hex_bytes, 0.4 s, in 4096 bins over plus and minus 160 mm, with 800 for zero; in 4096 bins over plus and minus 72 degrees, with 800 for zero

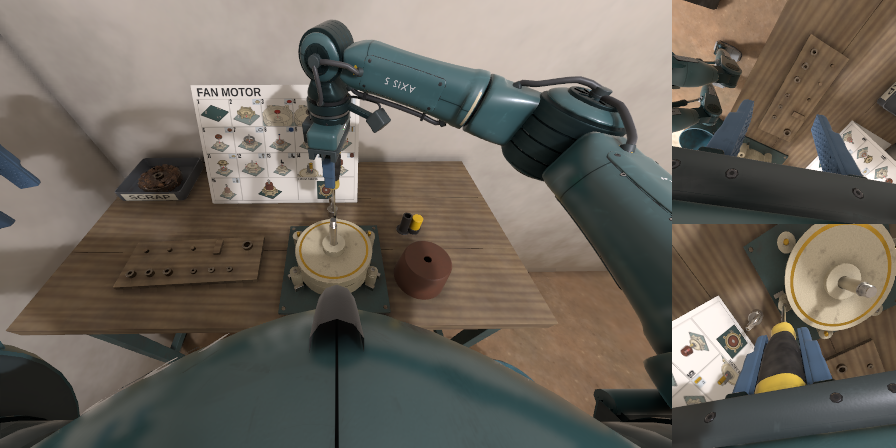R -7 304 382, 2 100 0, -24 0 -97, 29. L -389 195 206, 0 100 1, -33 -1 94, 62. Base. Head 0 50. Camera 493, 0 77 64, 100 0 0

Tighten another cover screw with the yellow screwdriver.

8027E58007FF805D33FF180080080080080080070C800800800800800
